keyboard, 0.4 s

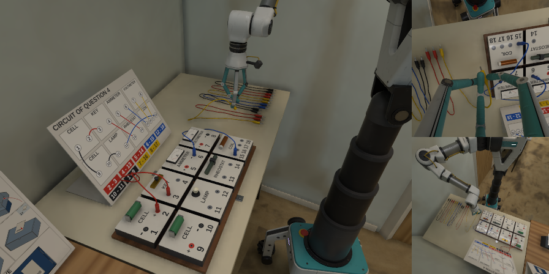R 106 552 950, -3 100 -5, -87 -5 -49, 16, tips 0 2 197, 16 12 198, 18 -10 178. Base. Camera 711, 0 60 80, 100 0 0

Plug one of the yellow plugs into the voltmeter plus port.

> a41 r5 s33 i4 q5 j15 x15
